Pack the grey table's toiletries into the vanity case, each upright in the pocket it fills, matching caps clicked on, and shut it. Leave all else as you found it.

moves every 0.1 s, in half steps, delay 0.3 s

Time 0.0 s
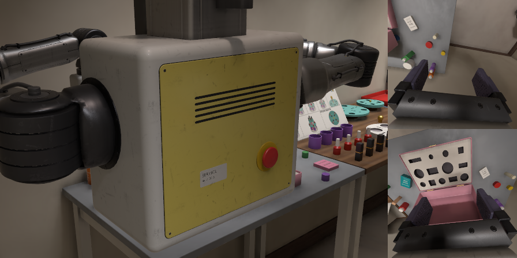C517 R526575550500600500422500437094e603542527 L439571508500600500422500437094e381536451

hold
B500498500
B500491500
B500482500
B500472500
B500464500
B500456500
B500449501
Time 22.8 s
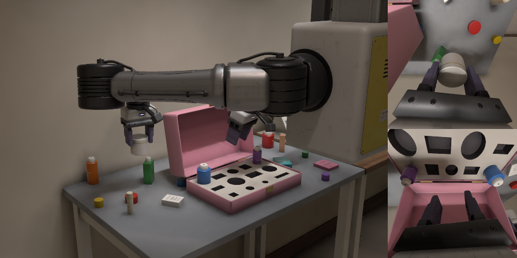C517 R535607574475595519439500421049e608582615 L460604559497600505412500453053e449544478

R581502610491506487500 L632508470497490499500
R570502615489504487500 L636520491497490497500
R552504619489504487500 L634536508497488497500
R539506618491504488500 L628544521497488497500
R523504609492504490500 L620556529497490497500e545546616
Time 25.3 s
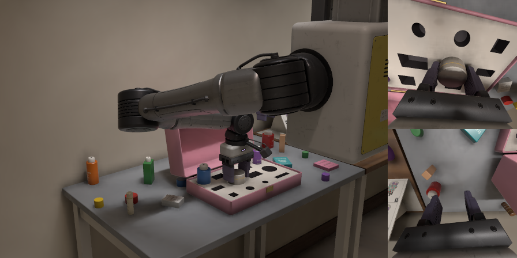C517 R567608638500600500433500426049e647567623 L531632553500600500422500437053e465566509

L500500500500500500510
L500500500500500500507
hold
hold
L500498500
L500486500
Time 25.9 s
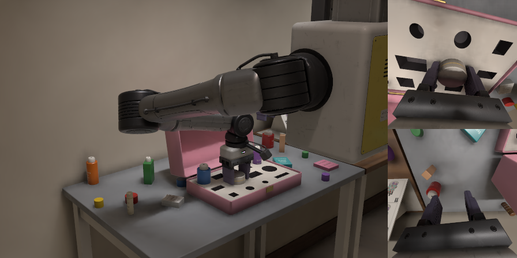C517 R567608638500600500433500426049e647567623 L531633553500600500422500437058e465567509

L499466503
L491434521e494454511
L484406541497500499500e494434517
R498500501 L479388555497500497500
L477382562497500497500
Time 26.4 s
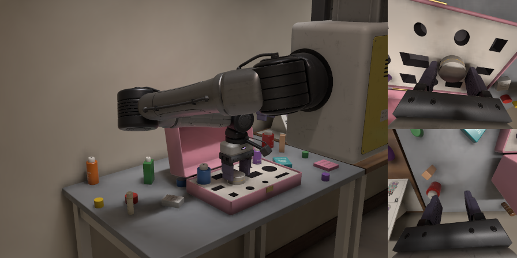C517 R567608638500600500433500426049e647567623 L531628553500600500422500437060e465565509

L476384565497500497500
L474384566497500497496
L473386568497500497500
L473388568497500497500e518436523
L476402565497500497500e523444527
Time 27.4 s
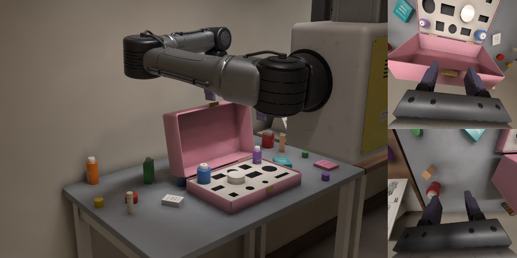C517 R567609638500600500433500426049e647568623 L519575584505600495422500437056e469534519

hold
hold
hold
hold
L500514500
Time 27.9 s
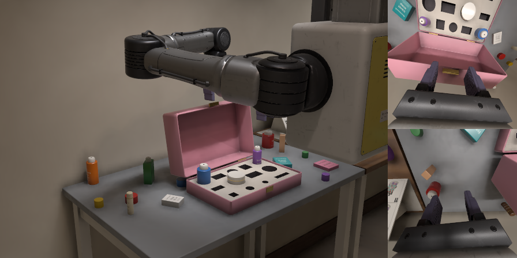C517 R567608638500600500433500426049e647568623 L519576584504600495422500437056e470534520

L500526500
L500530500
L500524500
L500516500
L500508500500500500460
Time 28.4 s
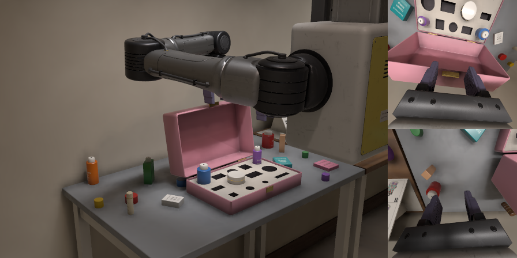C517 R567609638500600500433500426049e647568623 L519580584504600495422500437056e469535520

L500502500500500500460
L500500500500500500460
L500500500500500500460
L500500500500500500460
hold
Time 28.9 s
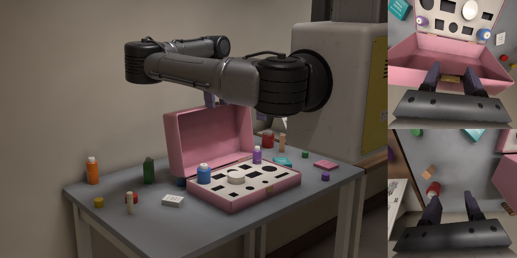C517 R567609638500600500433500426049e647568623 L519582584504600495422500437046e469537520

L501500497
L505500492503500501500
L512498482506500504500
L526498467509500507500
L537498451513500512500
L551504437519500516500
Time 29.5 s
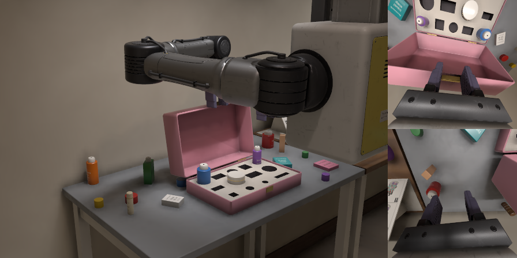C517 R567608638500600500433500426049e647568623 L519582584504600496422500437040e469537520

L557512426522500519500
L562524421524500518500
L562532422522502519500e517492521
L559544424522500519500
L556552429522500519500
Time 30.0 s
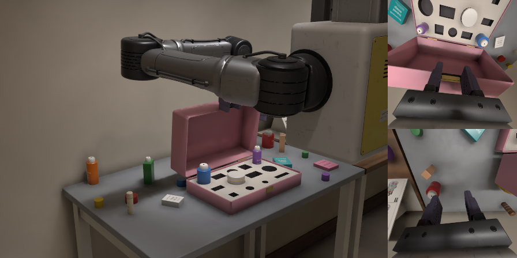C517 R567608638500600500433500426049e647568623 L529582572491599512423500437040e468534518

L553562432521500520500
R494500496501496502500 L549570438520500518500
R468506484508476510500 L545578444519500516500
R436512467514452518500 L539582451516500513500
R407520448515436527500 L532580460512500508500e569570540
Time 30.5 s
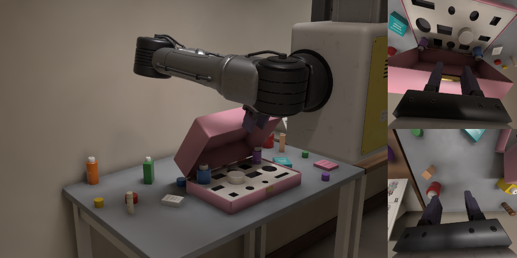C517 R567609638500600500433500426049e647568623 L544593553474591533422500437040e477536528

R392522441514430531500 L525572469506500504500e548562524
R385524435510428532500e447526495 L515554479e528546511
R384526433507428534500 L508536488e516530502
R397526439501432532500 L502516495
R413526448498440529500
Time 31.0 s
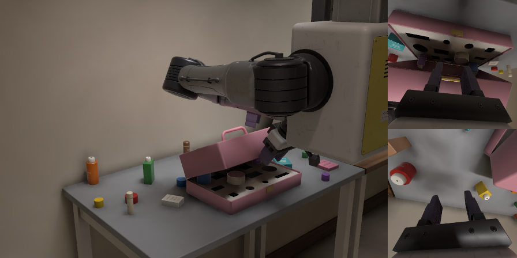C517 R551612628482598506468500405049e640572623 L554613541464582544422500437040e494553541

R445524470497462520500
R476522488
R495516498
R498506501500500500500
hold
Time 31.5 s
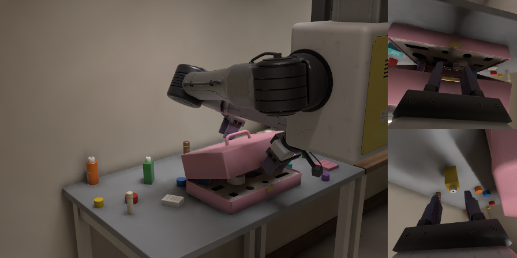C517 R527619614458590491522500402049e628579620 L555618539464582544422500437040e497557541

hold
hold
R494514500500498500500
R487530499500494500500
R483544496
R483546496
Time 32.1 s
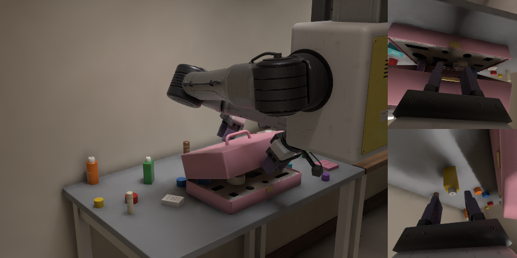C517 R526621614457590490523500403049e628580619 L555618539464582544422500437040e496557541

R488540496
R489530498
R493518498
R496510500500500500477
R498504501
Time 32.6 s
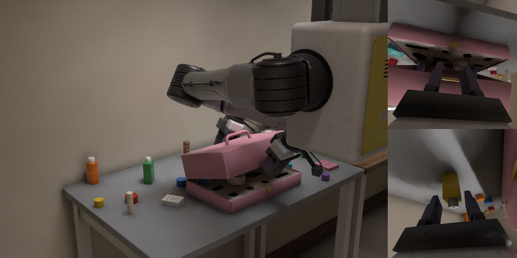C517 R523630613458590489525500403049e624585617 L555618539464582544422500437040e496557541

hold
hold
hold
hold
hold
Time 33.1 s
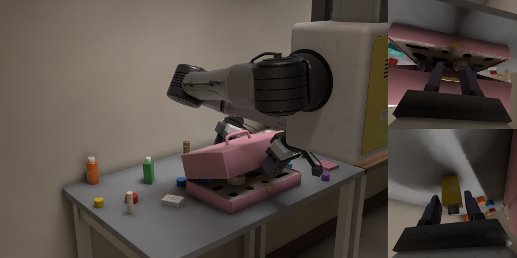C517 R522633613458590489525500403049e623586616 L555618539464582544422500437040e496557541

hold
R500496500500500500491
R504486500
R512470504
R533448513501508497500
R556432523501518497500
